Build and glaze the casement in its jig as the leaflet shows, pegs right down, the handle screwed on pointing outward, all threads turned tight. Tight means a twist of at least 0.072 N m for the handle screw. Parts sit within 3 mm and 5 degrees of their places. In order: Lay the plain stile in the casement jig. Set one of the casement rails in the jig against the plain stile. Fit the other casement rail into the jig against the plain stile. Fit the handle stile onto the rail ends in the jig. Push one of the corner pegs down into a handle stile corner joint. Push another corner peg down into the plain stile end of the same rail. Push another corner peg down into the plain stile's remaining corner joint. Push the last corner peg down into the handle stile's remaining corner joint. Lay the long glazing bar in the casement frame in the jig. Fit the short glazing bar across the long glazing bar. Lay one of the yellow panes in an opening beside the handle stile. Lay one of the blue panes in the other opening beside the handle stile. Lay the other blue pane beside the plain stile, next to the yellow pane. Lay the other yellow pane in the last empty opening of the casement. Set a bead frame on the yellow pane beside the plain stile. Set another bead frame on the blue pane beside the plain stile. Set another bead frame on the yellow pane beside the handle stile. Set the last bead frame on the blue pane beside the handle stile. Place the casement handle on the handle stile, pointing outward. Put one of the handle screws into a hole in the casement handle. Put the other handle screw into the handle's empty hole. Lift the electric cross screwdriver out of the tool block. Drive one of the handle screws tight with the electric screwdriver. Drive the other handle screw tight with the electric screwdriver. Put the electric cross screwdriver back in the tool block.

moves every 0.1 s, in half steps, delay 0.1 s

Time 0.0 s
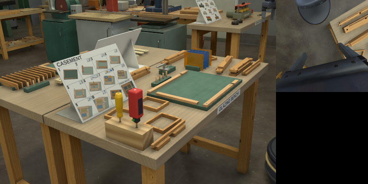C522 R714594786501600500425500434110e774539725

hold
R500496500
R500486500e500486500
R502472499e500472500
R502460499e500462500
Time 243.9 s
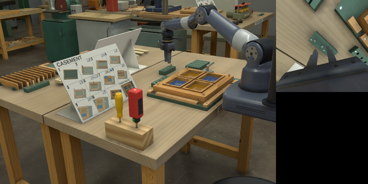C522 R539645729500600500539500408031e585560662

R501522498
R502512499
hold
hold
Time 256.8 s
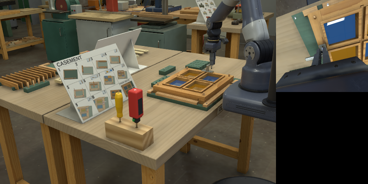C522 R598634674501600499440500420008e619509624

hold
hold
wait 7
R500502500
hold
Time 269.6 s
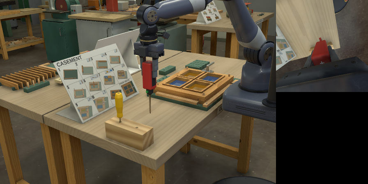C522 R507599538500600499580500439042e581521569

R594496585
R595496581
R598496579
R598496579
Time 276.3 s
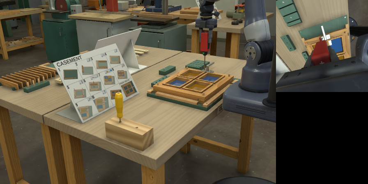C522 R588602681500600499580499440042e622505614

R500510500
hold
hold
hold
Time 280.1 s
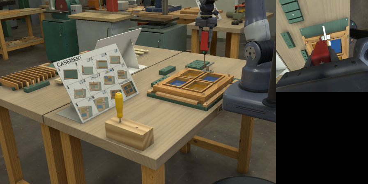C522 R588600681500600499584500446042e622505613

hold
hold
hold
R499472498
R501444498
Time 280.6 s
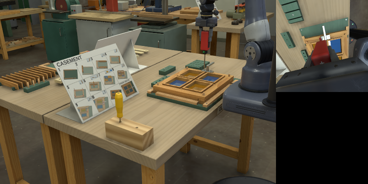C522 R588600681500600499584500446042e622505613

R505428496
R510428493500502500500
R522448483500506500500
R534476475500510500500
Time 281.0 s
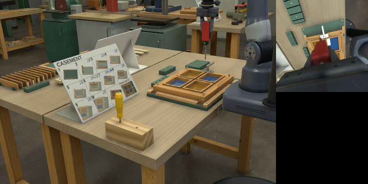C522 R590585680500600500584500445042e625503608

R538506474500510500500
R531530478499508498500
R517550487499506498500
R507560496
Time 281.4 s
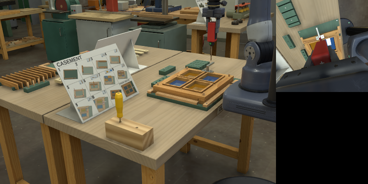C522 R597589675500600500580499440042e628502601

R502548499
R500528500
R499512498
hold
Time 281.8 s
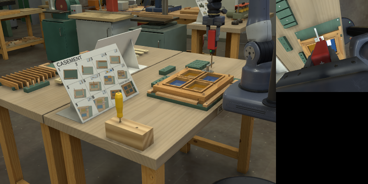C522 R597598675500600499580499439042e627503604

R502498499
hold
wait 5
R500504500
R500512500
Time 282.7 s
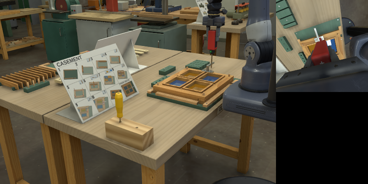C522 R597598675500600500580499439042e627503605

R502512499
R502510499
R502506499
R500504500
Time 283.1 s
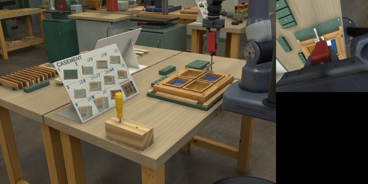C522 R597601675500600499580499439042e626503606

hold
hold
R500506500501500502500
R502510499
hold
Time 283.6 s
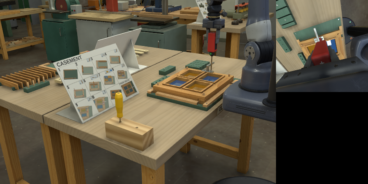C522 R597601675500600499579499439042e626503606

hold
hold
hold
R498510501
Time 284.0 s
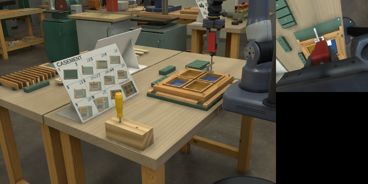C522 R597601675500600499579500439042e626503606

hold
R500510500
hold
R500510500
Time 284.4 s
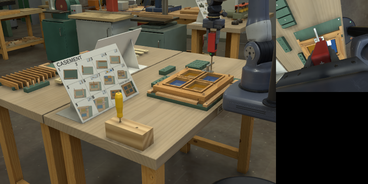C522 R597602675500600499580500439042e626503606

hold
hold
hold
R500510500
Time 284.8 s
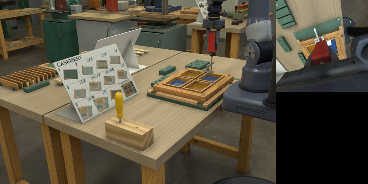C522 R597602675500600499579500439042e626503606

hold
hold
hold
hold
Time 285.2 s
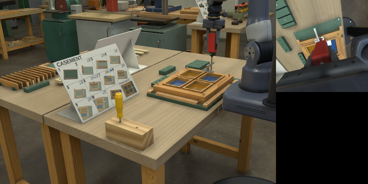C522 R597602675500600499580500439042e626503606

hold
hold
R500510500
hold
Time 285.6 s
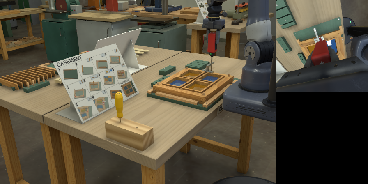C522 R597602675500600499579500439042e626503606

hold
hold
hold
hold
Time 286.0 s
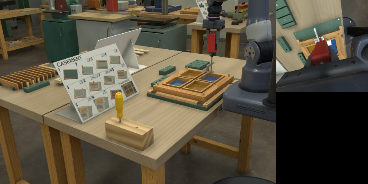C522 R597602675500600499579500439042e626503606

hold
hold
R498508501500500500500
hold
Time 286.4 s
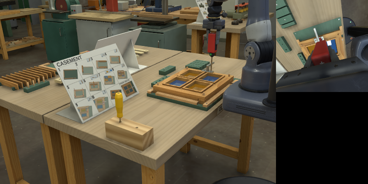C522 R597602675500600499580500440042e626503606

R500508500
hold
hold
hold
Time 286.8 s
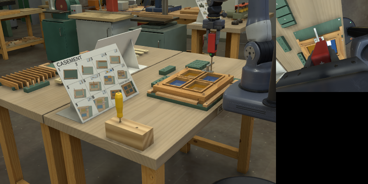C522 R597602675500600499581500441042e626503607

hold
hold
hold
hold
hold
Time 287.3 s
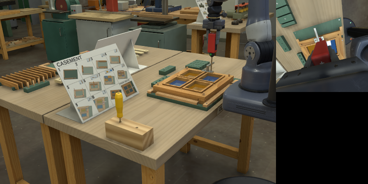C522 R597602675500600499581500441042e626503606

hold
hold
R500510500
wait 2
R500504500500502500500
R500498500500498500500
R500498500500492500500
R500498500500488500500
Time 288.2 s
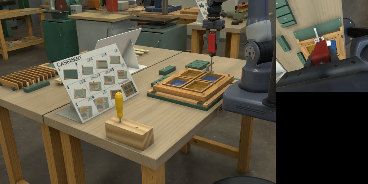C522 R597602675500600499582500442042e626503606

R500498500500490500500
hold
hold
R500496500
R500492500
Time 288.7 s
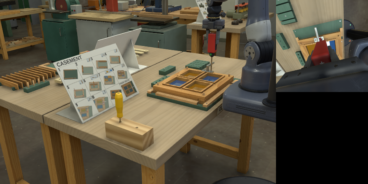C522 R597602675500600499585499447042e626503606

R502490499
R502488499
R500488500
hold
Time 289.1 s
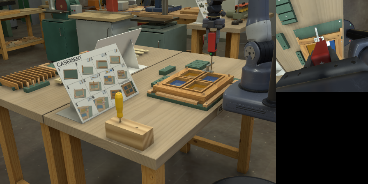C522 R597601675500600499585500447042e626503606

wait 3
R502498499
hold
R502498499
hold
R502498499
hold
R499498498
R492490488
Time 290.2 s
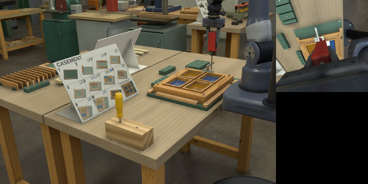C522 R597600675500600499585499447042e627503605

R483480472
R467472443
R449466417
R438466404498502501500
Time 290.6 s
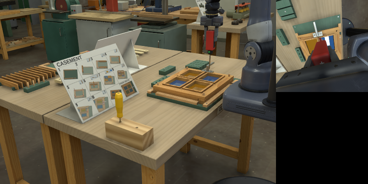C522 R591596666500600500585499447042e628502600

R434470396
R433478394499502502500
R432486391
R430492391498502501500
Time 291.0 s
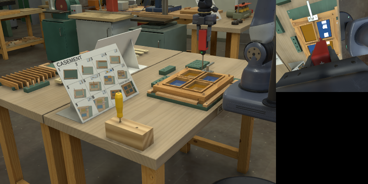C522 R577591643500600500584500445042e634502590

R431498393498502501500
R430498391
R430498391498502501500
R430498391
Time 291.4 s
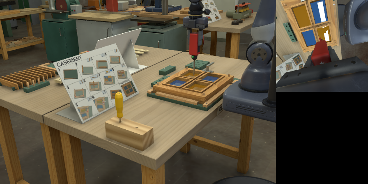C522 R562590620500600500583500445042e636502590

R428498390498502501500
R430498389
R430498391499502502500
R430498391
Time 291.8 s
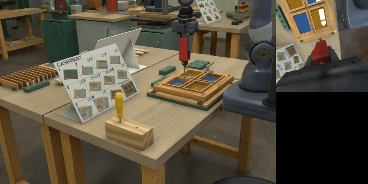C522 R546590596500600500582500443042e627502592

R431498393498502501500
R429498392
R429498392498502501500
R431498393
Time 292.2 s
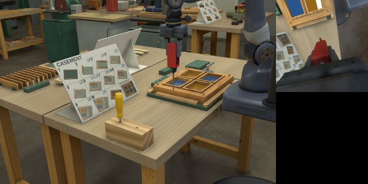C522 R530590572500600500582500442042e612504588

R433498393498502501500
R430498391
R428500390
R430506391499502502500
